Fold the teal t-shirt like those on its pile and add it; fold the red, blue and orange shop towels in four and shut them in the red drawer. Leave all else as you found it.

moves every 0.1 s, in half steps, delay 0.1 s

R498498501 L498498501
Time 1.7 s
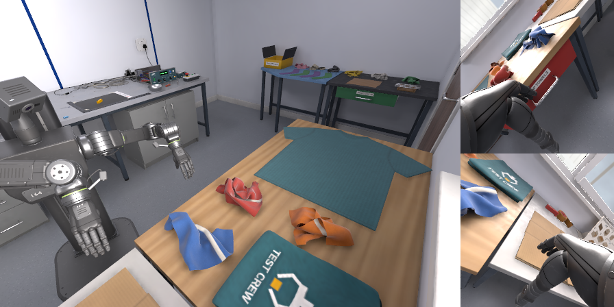C533 R408629345500600500561500421080t513490603i518589604m503590605r489590602l476588586e319576349 L442653449500600500439500579081t513510603i518411604m503410605r489410602l476412586e388637524

R498496501 L498496501
R498490501e502492501 L498488501e500490500
R496478501e502480499 L498478501e500478500
R496466501e502466499 L498466501e500466500
R496454501e502456499 L496454501e500454500
R498444499e502448501 L496444501e502446499
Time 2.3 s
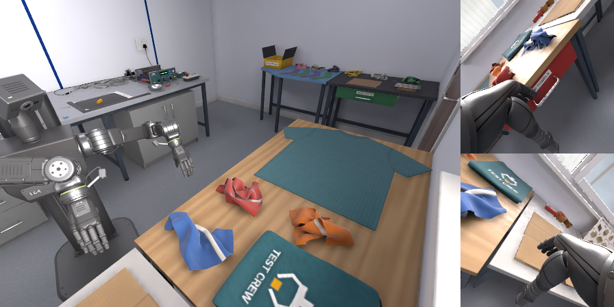C533 R408626345500600500561500421080t513490603i518589604m503590605r489590602l476588586e319571349 L442649449500600500439500579081t513510603i518411604m503410605r489410602l476412586e388632524

R498434499e501444502 L496434499e504442499
R498432499e501442504 L498432499e506442498
R496436501e501444502 L498436501e504444499
R496442501e502446501 L498442501e502446499
R496444501e502448501 L498444501e500446500
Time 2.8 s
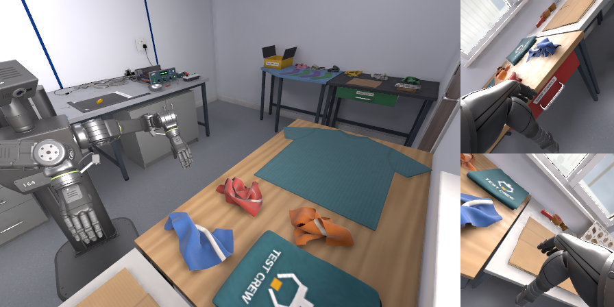C533 R408612345500600500561500421080t513490603i518589604m503590605r489590602l476588586e318559349 L442636449500600500439500579081t513510603i518411604m503410605r489410602l476412586e388620523

R498444501e502448501 L498444501e502446499
R498444501e502448501 L498442501e502446499
R498446501e502448501 L498444501e500446500
R496446501e502448501 L498444501e500446500
R496448501e502448501 L498448501e500446500
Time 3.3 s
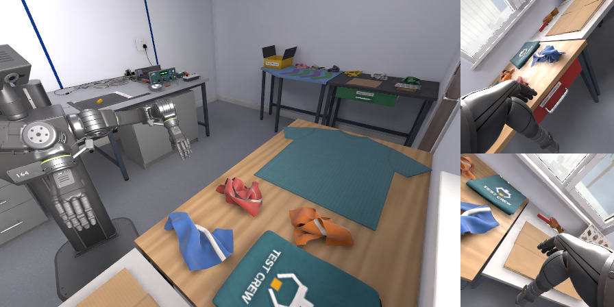C533 R408601345500600500561500421080t513490603i518589604m503590605r489590602l476588586e318548349 L442624449500600500439500579081t513510603i518411604m503410605r489410602l476412586e388608523

R496446501e502448501 L496446501e500446500
R496444501e502448501 L496444499e500446500
R498444501e502448501 L496442499e502446499
R498444499e502448501 L498444501e502446499
R498446499e502448501 L498446501e500446500
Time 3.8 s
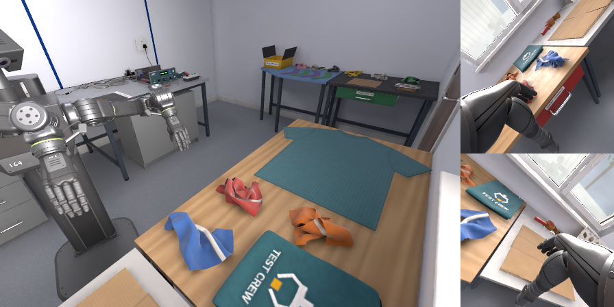C533 R408589345500600500561500421080t513490603i518589604m503590605r489590602l476588586e318536349 L442613449500600500439500579081t513510603i518411604m503410605r489410602l476412586e388597523

R496446501e502448501 L498446501e500446500
R496446501e502448499 L498446501e500446500
R496444501e502446501 L496444501e500444500
R496444501e502446501 L496444501e500444500
R496446501e502448501 L496446499e500446500
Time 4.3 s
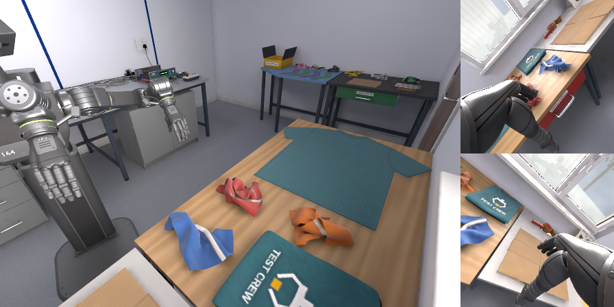C533 R408578345500600500561500421080t513490603i518589604m503590605r489590602l476588586e318524349 L442601449500600500439500579081t513510603i518411604m503410605r489410602l476412586e388585523

R496452501e502452499 L498452499e498448501
R498462499e504458499 L498462501e496454501
R498476499e504470499 L498474501e499468502
hold
R496494501
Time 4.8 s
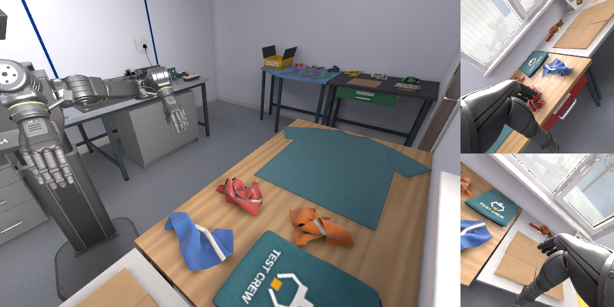C533 R408570345500600500561500421080t513490603i518589604m503590605r489590602l476588586e319516349 L442593449500600500439500579081t513510603i518411604m503410605r489410602l476412586e388577524

hold
hold
hold
hold
E511497
E537490
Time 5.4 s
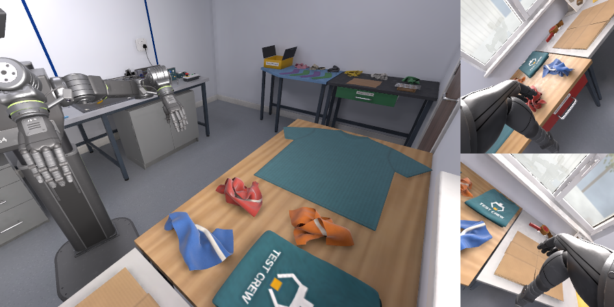C533 R408570345500600500561500421080t513490603i518589604m503590605r489590602l476588586e319516349 L442593449500600500439500579081t513510603i518411604m503410605r489410602l476412586e388577524

L496498501 E571481
E602472
E622466
E626465
E613469
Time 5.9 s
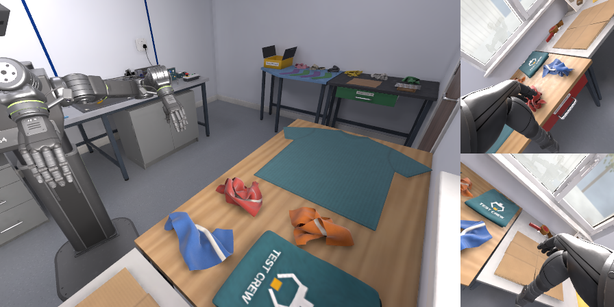C533 R408570345500600500561500421080t513490603i518589604m503590605r489590602l476588586e319516349 L442593449500600500439500579081t513510603i518411604m503410605r489410602l476412586e388577524

E585477
E550486
hold
hold
hold
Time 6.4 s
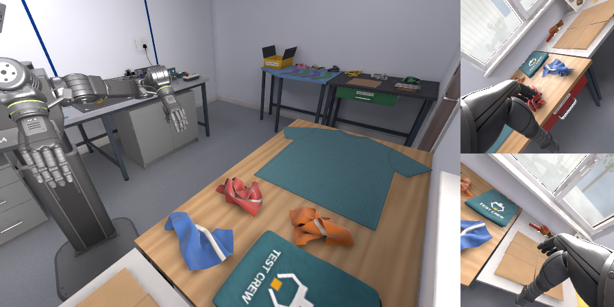C533 R408570345500600500561500421080t513490603i518589604m503590605r489590602l476588586e319516349 L442593449500600500439500579081t513510603i518411604m503410605r489410602l476412586e388577524

hold
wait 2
E497501
E482504
E456509
E424516
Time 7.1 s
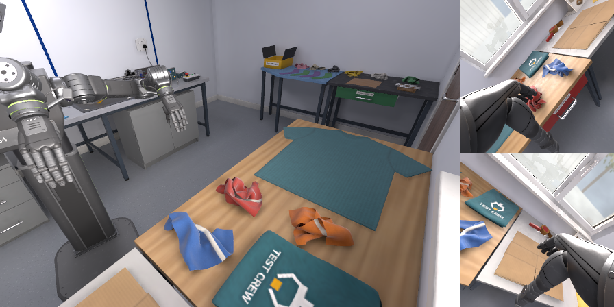C533 R408569345500600500561500421080t513490603i518589604m503590605r489590602l476588586e319516349 L442593449500600500439500579081t513510603i518411604m503410605r489410602l476412586e388577524

E394522
E369527
E352531
E343532
E344532
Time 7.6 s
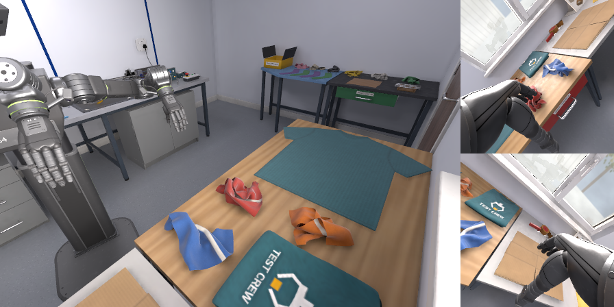C533 R408570345500600500561500421080t513490603i518589604m503590605r489590602l476588586e319516349 L442593449500600500439500579081t513510603i518411604m503410605r489410602l476412586e388577524

E354530
E374526
E401521
E434514
hold
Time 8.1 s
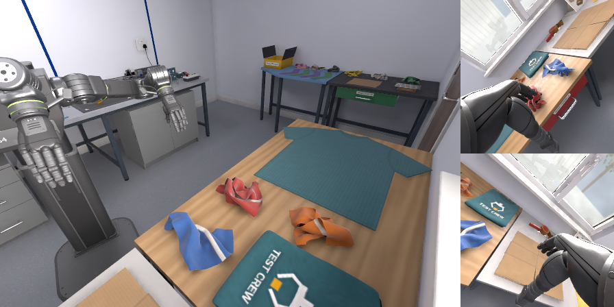C533 R408569345500600500561500421080t513490603i518589604m503590605r489590602l476588586e319516349 L442593449500600500439500579081t513510603i518411604m503410605r489410602l476412586e388577524

hold
hold
hold
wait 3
B500501500
B500504501
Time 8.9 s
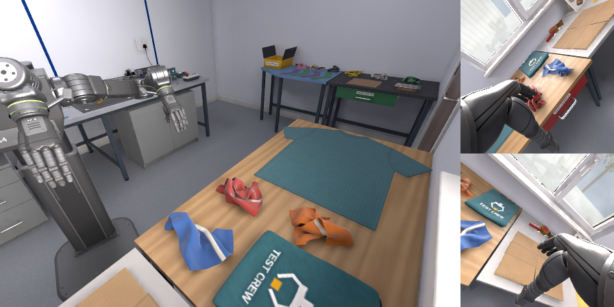C533 R408569345500600500561500421080t513490603i518589604m503590605r489590602l476588586e319516349 L442593449500600500439500579081t513510603i518411604m503410605r489410602l476412586e388577524

B500507501
B501511501
B501516502
B501520503
B501524504
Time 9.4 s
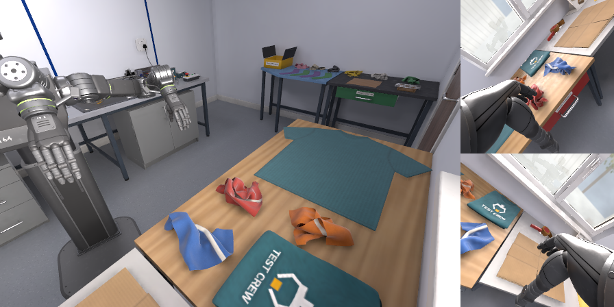C533 R413569349500600500561500421080t513490603i518589604m503590605r489590602l476588586e325516354 L446593453500600500439500579081t513510603i518411604m503410605r489410602l476412586e393577528

B501527504
B501531504
B501534505
B501538505
B501541506
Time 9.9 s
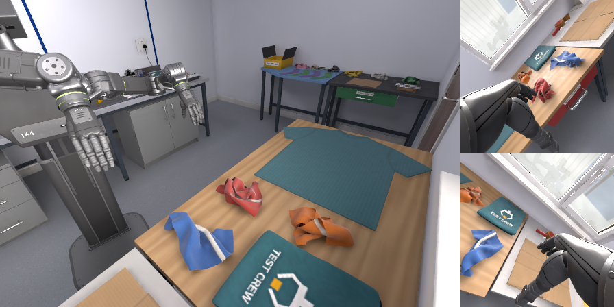C533 R426569359500600500563500422080t513490603i518589604m503590605r489590602l476588586e337516361 L458593464500600500437500578081t513510603i518411604m503410605r489410602l476412586e402577537

B502544506
B502547507
B502550507
B502553507
B502555508
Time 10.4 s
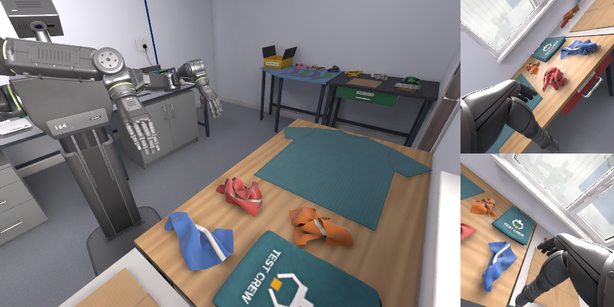C533 R448570376500600500564500424080t513490603i518589604m503590605r489590602l476588586e358516377 L477593482500600500436500576081t513510603i518411604m503410605r489410602l476412586e420577554

B502557508
B502558508
B502560508
B502562509
B502563509
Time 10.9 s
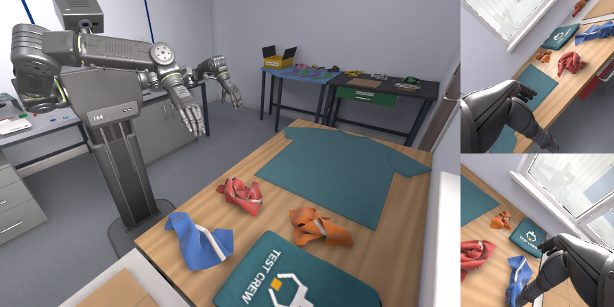C533 R475569399500600500567500425080t513490603i518589604m503590605r489590602l476588586e385516397 L501593505500600500433500574081t513510603i518411604m503410605r489410602l476412586e441577576

B502563509
B502564509
B502565509
B502565509
B502565510
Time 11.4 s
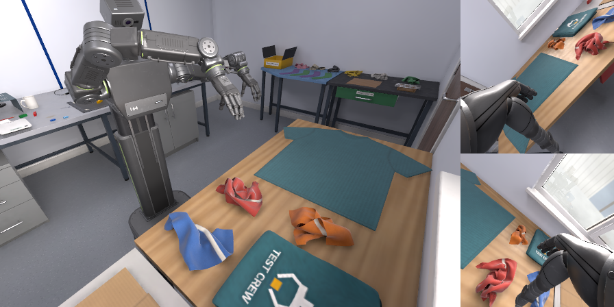C533 R504569426500600500569500428080t513490603i518589604m503590605r489590602l476588586e414516420 L526593532500600500431500572081t513510603i518411604m503410605r489410602l476412586e464577601

B502564510
B503563509
B503563508
B502562508
B502560509
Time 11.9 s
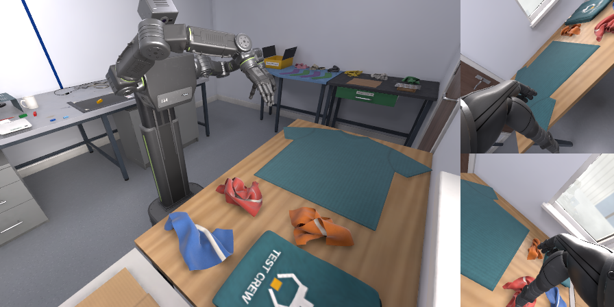C533 R535569455500600500572500430080t513490603i518589604m503590605r489590602l476588586e448516449 L553593563500600500428500570081t513510603i518411604m503410605r489410602l476412586e491577632

B502558509
B502557508
B502555507
B502553507
B501550507
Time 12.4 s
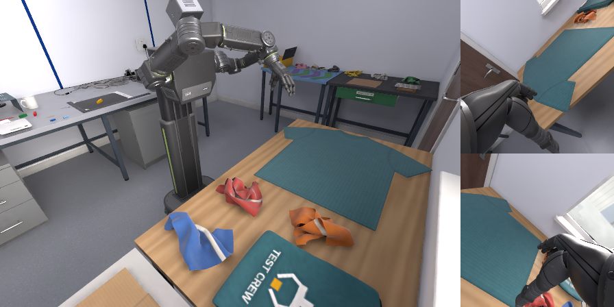C533 R557569479500600500574500432080t513490603i518589604m503590605r489590602l476588586e468516467 L573593587500600500426500568081t513510603i518411604m503410605r489410602l476412586e506577651

B501547507
B502544507
B502541506
B501538505
B501534505
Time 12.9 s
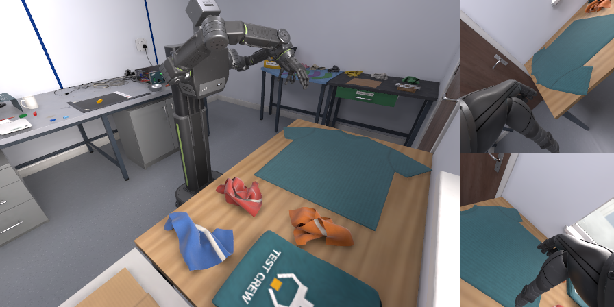C533 R576569500500600500575500434080t513490603i518589604m503590605r489590602l476588586e488516486 L589593608500600500425500566081t513510603i518411604m503410605r489410602l476412586e521577671

B501531505
B501528504
B501524503
B501519502
B501515502
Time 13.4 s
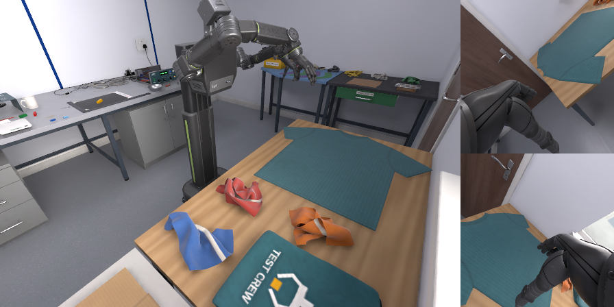C533 R589569515500600500577500436080t513490603i518589604m503590605r489590602l476588586e501516500 L600593623500600500423500564081t513510603i518411604m503410605r489410602l476412586e532577685

B501512502
B500508501
B500504500
hold
hold
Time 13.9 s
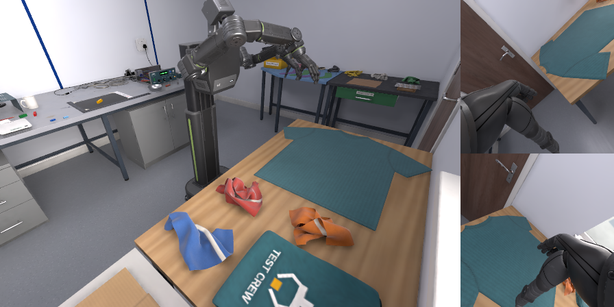C533 R593569519500600500577500436080t513490603i518589604m503590605r489590602l476588586e504516503 L603593627500600500423500564081t513510603i518411604m503410605r489410602l476412586e534577688

hold
hold
hold
hold
R497504505506500500500
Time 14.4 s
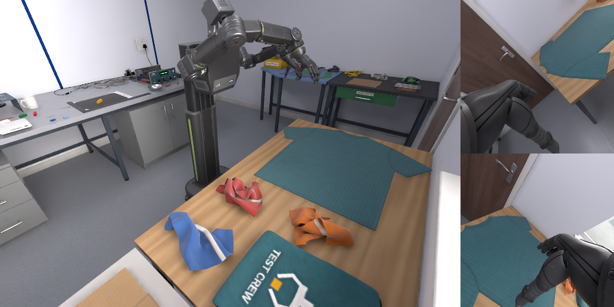C533 R593569518500600500577500436080t513490603i518589604m503590605r489590602l476588586e504516503 L603593627500600500423500564081t513510603i518411604m503410605r489410602l476412586e534577688

R493516516520500502500
R493532535539502504500e503524479
R491544555561504504500e503536466
R489548574585508505500e502550456
R489542590604514506500e501568445
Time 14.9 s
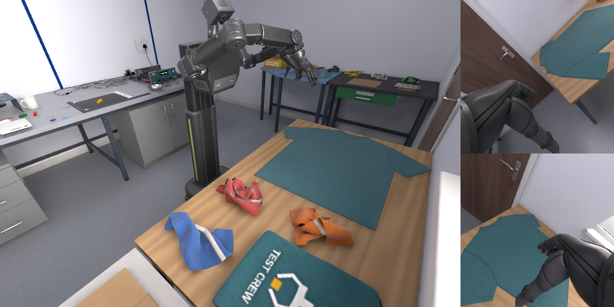C533 R592574524498598519576514436080t513490603i518589604m503590605r489590602l476588586e505519500 L603593627500600500423500564081t513510603i518411604m503410605r489410602l476412586e534577688

R490524594624522508500e496584436
R496498589642534511500e491600430
R507470565658546514500e482614426
R521446522669562521500e471628425
R536438459676576527500e457642427
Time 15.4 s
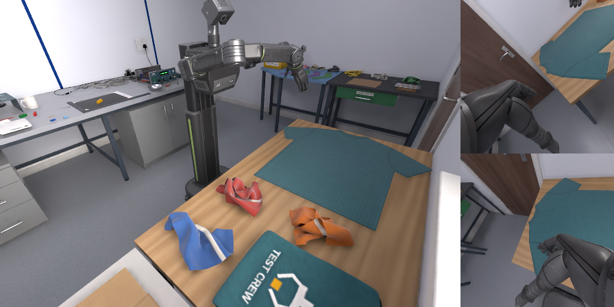C533 R591577545504546589563567462080t513490603i518589604m503590605r489590602l476588586e504536486 L603593627500600500423500564081t513510603i518411604m503410605r489410602l476412586e534577688

R547450391680590537500e444650433
R550486320680600547500e431654443
R538546262679608561500e413654453
R510616225675610572500e400652464
R468688216670610582500e387642474
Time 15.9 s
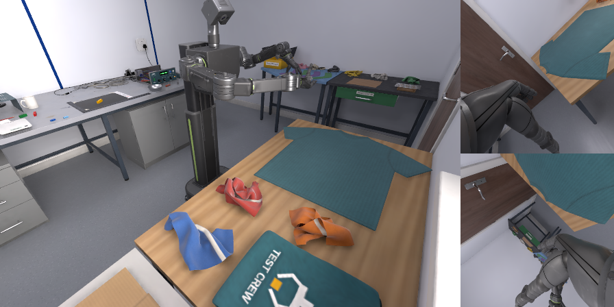C533 R603566522564445553539584538080t513490603i518589604m503590605r489590602l476588586e492566473 L603593627500600500423500564081t513510603i518411604m503410605r489410602l476412586e534577688

R420748236664606590500
R371788280658598595500e374614496
R328790326655594595500e371592501
R303738358661596590500e378556498
R303654380658600576500
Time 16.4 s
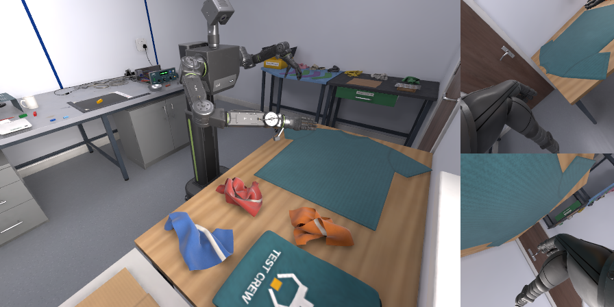C533 R583623462579518441554526580080t513490603i518589604m503590605r489590602l476588586e461594469 L603593627500600500423500564081t513510603i518411604m503410605r489410602l476412586e534577688

R322574406646598563500
R347522435627592552500
R369494461610582544500
R388480479593570537500
R409474490574556529500
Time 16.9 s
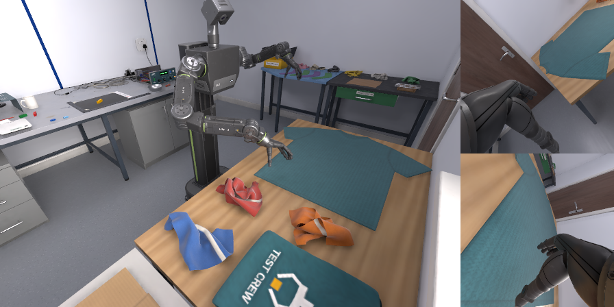C533 R550639447522590463591495542080t513490603i518589604m503590605r489590602l476588586e448591466 L603593627500600500423500564081t513510603i518411604m503410605r489410602l476412586e534577688

R429472497556544523500e469484494
R450478500540530516500
R470486502525518511500
R486492502
hold
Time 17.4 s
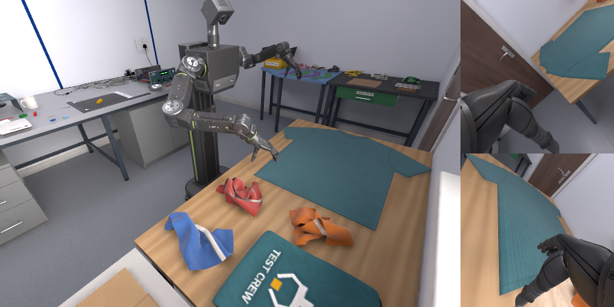C533 R535635447501600499599499510080t513490603i518589604m503590605r489590602l476588586e441587465 L603593627500600500423500564081t513510603i518411604m503410605r489410602l476412586e534577688

R498498501500500500500
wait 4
R497498500
hold
hold
R498498501
L499502496
L499510490497500503500e507506496
R498498501 L502520480495500504500e514516491
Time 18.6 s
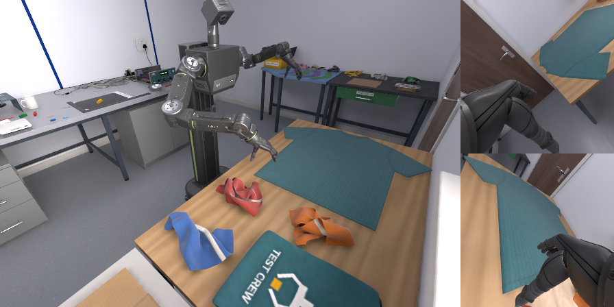C533 R534635447500600500600500509080t513490603i518589604m503590605r489590602l476588586e441587465 L603593626500600500423500564081t513510603i518411604m503410605r489410602l476412586e534577688

L504530468492498506500e518526487
L505538456492498506500e524530482
L505544444491498508500e530536477
L503550429489500509500e538540471
L502554418489502509500e543540467
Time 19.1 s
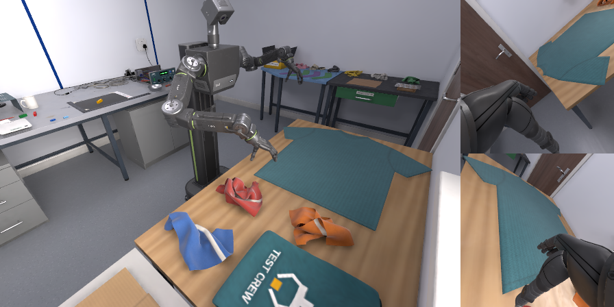C533 R534635447500600500600500509080t513490603i518589604m503590605r489590602l476588586e441587465 L604601618495600495423499563081t513510603i518411604m503410605r489410602l476412586e540584684

L500556406489504509500e547540463
L495556397489504509500e552538456
L490554388491506508500e557536453
L483552384494506505500e559530448
L479548382494508502500e560524447
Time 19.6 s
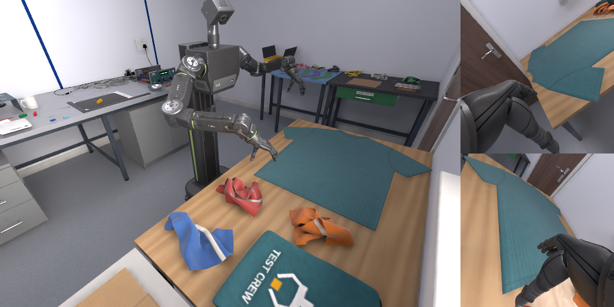C533 R534635447500600500600500509080t513490603i518589604m503590605r489590602l476588586e441587465 L604612599488599489424498565081t513510603i518411604m503410605r489410602l476412586e549590677

L475544386497510500500e560516447
L473542393499510498500e559510446
L470538402502510496500e557502447
L469536414502510493500e554494449
L470534426504510492500e551486455
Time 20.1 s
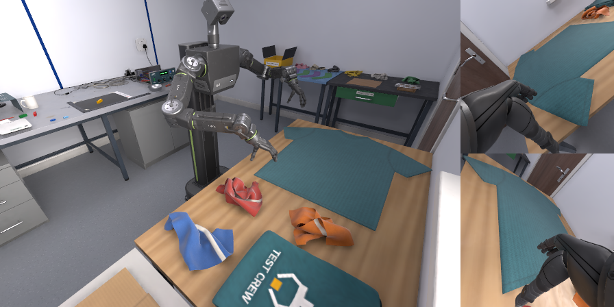C533 R534635447500600500600500509080t513490603i518589604m503590605r489590602l476588586e441587465 L599622575486598490429497570081t513510603i518411604m503410605r489410602l476412586e562593665

L473534439505508491500e548482460
L479532453507508489500e543478464
L483530464507506489500e538474471
L487526475507506489500e532474476
L489524483505504491500e527474480
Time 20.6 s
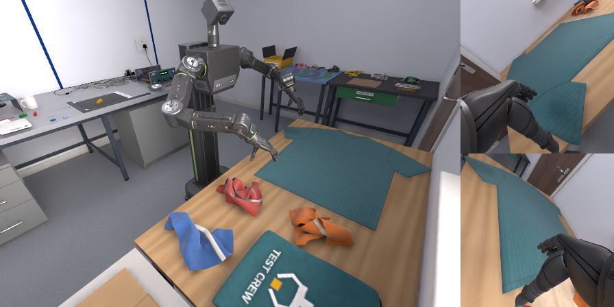C533 R534635447500600500600500509080t513490603i518589604m503590605r489590602l476588586e441587465 L594630562493600496433498574081t513510603i518411604m503410605r489410602l476412586e573588656

L491520489505504491500e523478484
L495518494504504492500e518480487
L496512498503502495500e512484490
L497508500502502496500e508490494
L498504501e505494496
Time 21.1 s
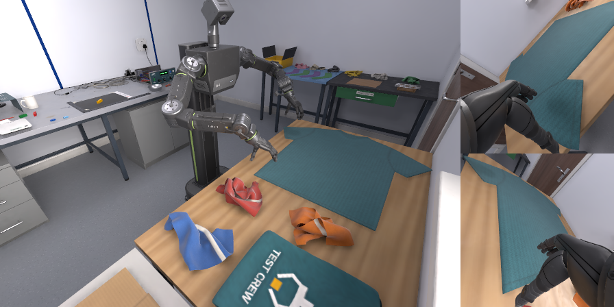C533 R534635447500600500600500509080t513490603i518589604m503590605r489590602l476588586e441587465 L593634560499600499435500576081t513510603i518411604m503410605r489410602l476412586e576584654

hold
hold
L498500501
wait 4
L497498503
hold
hold
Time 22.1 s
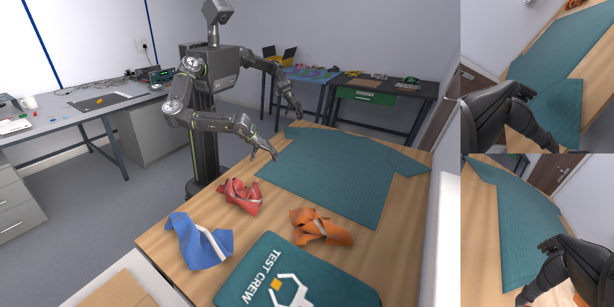C533 R534635447500600500600500509080t513490603i518589604m503590605r489590602l476588586e441587465 L593635560500600500435500576081t513510603i518411604m503410605r489410602l476412586e577583654

hold
R498510501i500499500r500497500l500498501 L498510501i500501500r500503500l500502501
R498522501t500510503i500495502m500497501r500494500l500496502 L497524500t500490503i500505502m500503501r500506500l500504502
R498532501t500502501i500499501m500498500r500498500l500499500 L497534500t500498501i500501501m500502500r500502500l500501500
R500536503t500504501i500494501m500493500r500495500l500497502 L497536500t500496501i500506501m500507500r500505500l500503502
R498536501t500503499i500496500m500496499r500495500l500496502 L497534500t500497499i500504500m500504499r500505500l500504502
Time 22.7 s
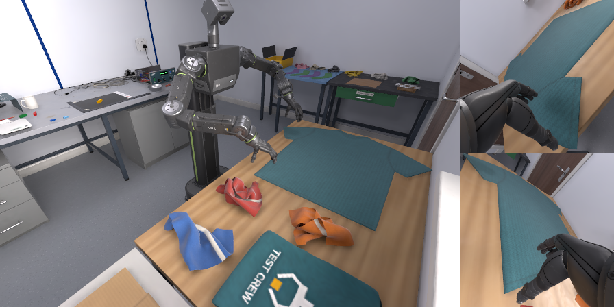C533 R534639447500600500600500509080t513494605i518586605m503587606r490586602l476585587e441589466 L593639560500600500435500576080t513506605i518414605m503413606r490414602l476415587e576585653

R498536501t500504500i500495500m500494500l500494503 L497536500t500496500i500505500m500506500l500506503
R498536501t500504500i500496499m500495500r500495500l500495502 L497536500t500496500i500504499m500505500r500505500l500505502
R500536503t500505500i500497498m500495500r500495500l500498501 L499536498t500495500i500503498m500505500r500505500l500502501
R500536503m500495500r500495500l501495502 L499536498m500505500r500505500l500505502
R500534503t500504500i500501499m500495500r500495500 L498534501t500496500i500498499m500505500r500505500
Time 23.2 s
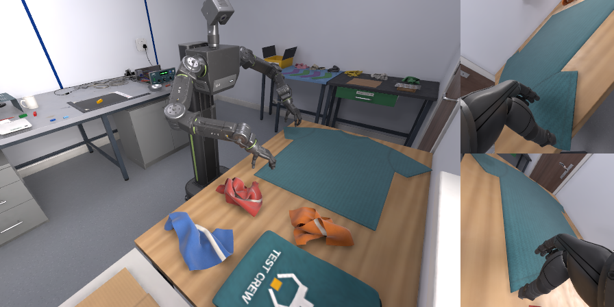C533 R535646447500600500600500509065t513500605i517575607m503579605r490578602l476579590e442591467 L593646559500600500435500576065t513500605i517425607m503421605r490422602l476421590e575588652

R497524503t500504500i500498500m500495500 L498524501t500496500i500502500m500505500
Rt500510500i500494500m500498500 Lt500490500i500506500m500502500
R498502501t500501500i500499500m500498500 Lt500499500i500501500m500502500
Rt500509500i500496500m500496500 Lt500493500i500503500m500503500
Rt500498500i500501500m500499500 Lt500503500i500499500m500501500
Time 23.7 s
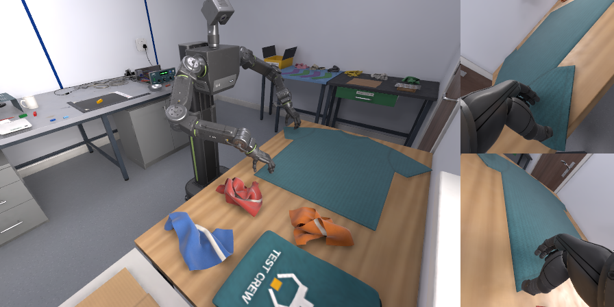C533 R534651447500600500600500509051t513508605i517572606m504574605r490573602l477575592e443593468 L593651559500600500435500576052t513492605i517428606m504427605r490427602l476425592e575591651

Lt500502500
R498500501 L498500501
R498506501 L498506501
R500510503t500499500 L498510501
R498514504 L498514501
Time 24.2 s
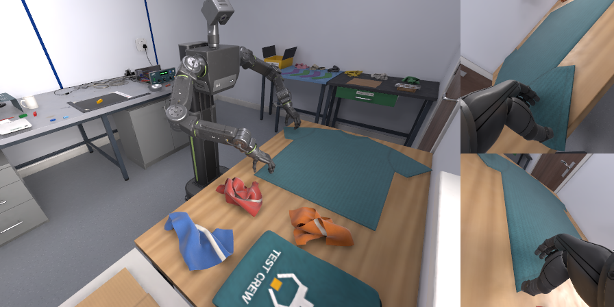C533 R535651447500600500600500509053t513507605i517572606m504572605r490573602l477575592e443594468 L593651559500600500435500576053t513493605i517427606m504428605r490427602l476425592e574591651

R498514504 L498514501
R497514503 L498514501
R498512501 L498512501
hold
hold
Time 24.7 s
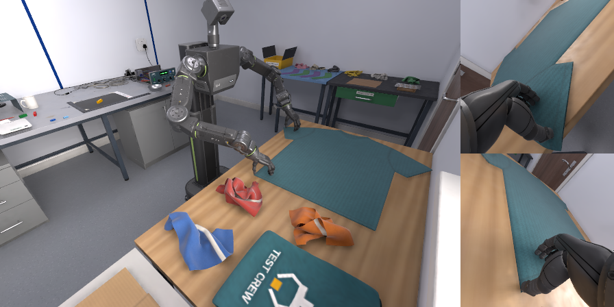C533 R535654448500600500600500509053t513507605i517572606m504572605r490573602l477575592e444595469 L593654559500600500435500576054t513493605i517427606m504428605r490427602l476425592e574592651

hold
R501500502t500501500i500498500m500498500r500498500l500498500 L499500498t500499500i500502500m500502500r500502500l500502500
Rt501514499i500493500m500496500r500494500l500494500 L500500497t500492500i500504500r500506500l500505500
R504500502t502532493i500484498m500491498 L502502496t502474496i500513499m500507499
R504500502t504545483i500475495m500486497r500494500l499495500 L503502497t504459487i500522497m500512498r500504500l500504500
